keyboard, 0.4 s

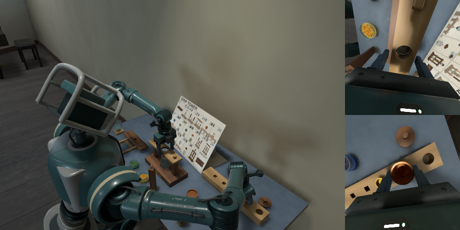R 309 861 699, 32 94 12, 37 -1 -93, 55. L -56 781 940, 0 100 0, 80 0 60, 71. Base. Camera 924, -1 51 86, 100 3 0

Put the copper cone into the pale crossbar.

R> a24 r53 w17 x10 L> a21 r42 w44
